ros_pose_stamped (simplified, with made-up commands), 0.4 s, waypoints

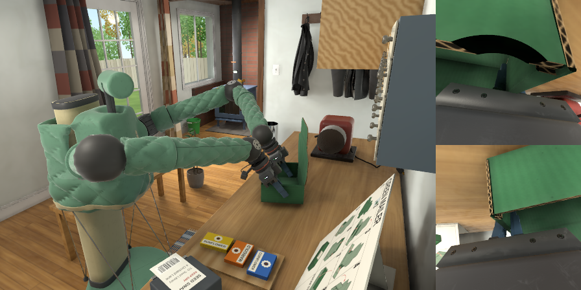R 843 -204 49, 62 4 -78, -8 100 -1, 10. L 860 21 23, 58 2 -82, -5 100 -1, 9. Base. Camera 852 -1141 570, -24 91 -34, 97 24 -4
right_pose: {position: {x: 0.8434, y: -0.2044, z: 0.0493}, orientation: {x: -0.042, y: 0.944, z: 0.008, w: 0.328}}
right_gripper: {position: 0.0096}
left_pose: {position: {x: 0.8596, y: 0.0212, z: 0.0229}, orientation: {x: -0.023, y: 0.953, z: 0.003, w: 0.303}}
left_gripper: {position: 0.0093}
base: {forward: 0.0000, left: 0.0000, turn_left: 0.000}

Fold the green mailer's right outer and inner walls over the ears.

right_pose: {position: {x: 0.8415, y: -0.2016, z: 0.0228}, orientation: {x: -0.052, y: 0.943, z: 0.022, w: 0.329}}
right_gripper: {position: 0.0083}
left_pose: {position: {x: 0.8608, y: 0.0196, z: 0.0157}, orientation: {x: -0.014, y: 0.946, z: 0.006, w: 0.323}}
left_gripper: {position: 0.0000}
base: {forward: -0.0003, left: -0.0001, turn_left: 0.000}
